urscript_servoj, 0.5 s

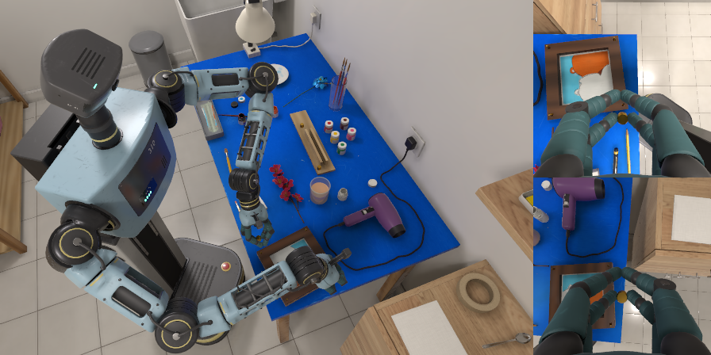R joints 54 18 -55 75 50 -71 92, 614 -43 187, 35 31 -88, 65 -76 -1, 0, tips 19 -7 131, 19 6 130, -19 14 131, -19 -14 131. L joints 78 41 -114 124 41 -48 137, 375 32 127, 27 -38 -88, -82 -58 0, 0, tips 18 4 130, 19 -9 130, -19 -13 131, -19 15 131. Torso joints 761. Base. Camera 569 -412 1185, -19 53 -83, 96 27 -5
servoj([0.9401, 0.3192, -0.9615, 1.3055, 0.8760, -1.2352, 1.6092]) # right
rq_move(255) # right
set_thumb([0.019, -0.007, 0.131]) # right
set_index([0.019, 0.006, 0.130]) # right
set_middle([-0.019, 0.014, 0.131]) # right
set_ring([-0.019, -0.014, 0.131]) # right
servoj([1.3605, 0.7162, -1.9964, 2.1645, 0.7215, -0.8390, 2.3842]) # left
rq_move(255) # left
set_thumb([0.018, 0.004, 0.130]) # left
set_index([0.019, -0.009, 0.130]) # left
set_middle([-0.019, -0.013, 0.131]) # left
set_ring([-0.019, 0.015, 0.131]) # left
set_torso([0.761])
set_base([0.000, 0.000, 0.0000])

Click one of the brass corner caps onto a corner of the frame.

servoj([0.9398, 0.3199, -0.9614, 1.3066, 0.8761, -1.2354, 1.6095]) # right
rq_move(254) # right
set_thumb([0.019, -0.006, 0.130]) # right
set_index([0.019, 0.003, 0.129]) # right
set_middle([-0.019, 0.009, 0.130]) # right
set_ring([-0.019, -0.009, 0.129]) # right
servoj([1.2380, 0.6815, -2.0104, 2.0545, 0.6046, -0.7820, 2.3977]) # left
set_thumb([0.018, 0.002, 0.129]) # left
set_index([0.019, -0.006, 0.129]) # left
set_middle([-0.019, -0.009, 0.130]) # left
set_ring([-0.019, 0.011, 0.130]) # left
set_base([0.000, 0.000, 0.0001])
